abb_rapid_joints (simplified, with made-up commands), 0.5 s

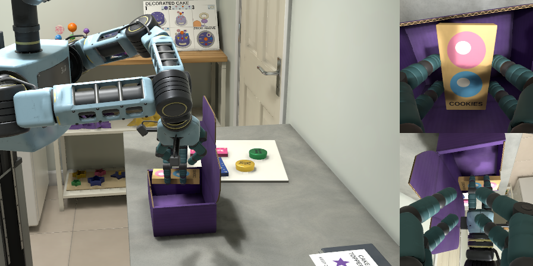R joints 118 60 -113 80 -38 84 11, 506 -254 224, -5 64 -77, -99 -10 -3, 20, tips 19 -18 131, 19 18 131, -19 18 131, -19 -18 131. L joints 112 -10 -114 66 -57 76 168, 457 -104 108, -1 2 -100, -18 98 2, 52, tips 19 34 131, 19 -34 131, -19 -34 131, -19 34 131. Torso joints 693. Base. Camera 736 -1365 679, -16 93 -34, 99 17 0
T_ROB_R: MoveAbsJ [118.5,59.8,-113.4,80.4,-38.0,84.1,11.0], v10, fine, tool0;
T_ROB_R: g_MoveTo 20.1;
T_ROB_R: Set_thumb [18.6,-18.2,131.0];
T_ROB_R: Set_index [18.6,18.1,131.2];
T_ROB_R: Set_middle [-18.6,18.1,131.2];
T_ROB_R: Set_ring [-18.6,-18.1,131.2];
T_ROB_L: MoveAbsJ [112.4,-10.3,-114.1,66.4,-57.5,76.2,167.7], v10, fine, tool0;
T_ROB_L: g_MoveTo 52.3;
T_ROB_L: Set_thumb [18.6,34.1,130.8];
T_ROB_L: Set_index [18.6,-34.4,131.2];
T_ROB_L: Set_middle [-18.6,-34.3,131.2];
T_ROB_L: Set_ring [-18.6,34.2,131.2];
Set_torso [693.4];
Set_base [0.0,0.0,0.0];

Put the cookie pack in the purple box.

T_ROB_R: MoveAbsJ [118.5,59.8,-113.3,80.4,-37.9,84.1,10.9], v10, fine, tool0;
T_ROB_R: Set_thumb [18.6,-18.4,131.1];
T_ROB_R: Set_index [18.6,17.8,130.6];
T_ROB_R: Set_middle [-18.6,17.8,130.6];
T_ROB_R: Set_ring [-18.6,-17.8,130.6];
T_ROB_L: MoveAbsJ [111.1,-12.1,-114.4,63.6,-57.8,75.5,167.1], v30, fine, tool0;
T_ROB_L: g_MoveTo 37.4;
T_ROB_L: Set_thumb [18.6,28.2,130.2];
T_ROB_L: Set_index [18.6,-24.9,130.3];
T_ROB_L: Set_middle [-18.6,-24.8,130.3];
T_ROB_L: Set_ring [-18.6,24.7,130.3];
Set_base [0.0,0.2,0.0];
